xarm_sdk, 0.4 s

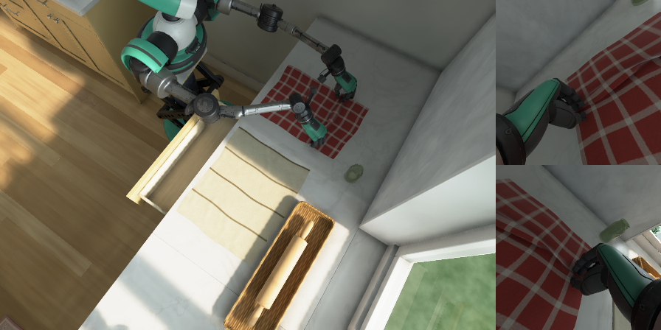R 729 -73 930, 0 0 -100, 100 -10 0, 10, tips 15 32 124, 21 58 126, 4 58 125, -12 56 122, -28 57 109. L 752 160 930, 2 0 -100, -100 8 -2, 7, tips 15 -34 125, 21 -56 126, 4 -57 125, -13 -57 121, -28 -64 110. Base. Camera 774 -691 2082, -19 31 -93, 88 48 -2
right.set_servo_cartesian([728.7, -73.1, 930.2, 179.8, 0.0, 84.5])
right.set_gripper_position(90)
right.move_thumb(15.1, 32.5, 124.1)
right.move_index(20.9, 57.6, 125.6)
right.move_middle(4.2, 57.6, 125.1)
right.move_ring(-12.4, 56.3, 121.9)
right.move_little(-27.7, 56.7, 109.2)
left.set_servo_cartesian([752.2, 159.8, 930.3, -179.1, 0.0, -94.8])
left.set_gripper_position(65)
left.move_thumb(14.6, -34.4, 124.6)
left.move_index(21.3, -56.5, 125.6)
left.move_middle(3.7, -56.9, 125.4)
left.move_ring(-12.9, -56.8, 121.5)
left.move_little(-28.0, -63.7, 109.6)
base.move(0.0, 0.0, 0.0)

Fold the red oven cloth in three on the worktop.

right.set_servo_cartesian([723.0, -72.2, 927.8, 180.1, 0.1, 84.5])
right.set_gripper_position(0)
right.move_thumb(15.1, 38.9, 124.1)
right.move_index(20.9, 48.2, 124.8)
right.move_middle(4.2, 49.5, 125.2)
right.move_ring(-12.4, 47.5, 122.0)
right.move_little(-27.8, 50.1, 109.2)
left.set_servo_cartesian([746.7, 161.2, 927.1, -179.2, 0.0, -94.8])
left.set_gripper_position(0)
left.move_thumb(14.6, -42.9, 124.9)
left.move_index(21.0, -47.2, 124.8)
left.move_middle(3.6, -48.2, 125.7)
left.move_ring(-13.0, -48.7, 121.6)
left.move_little(-27.5, -53.9, 109.2)
base.move(0.2, 0.2, 0.0)
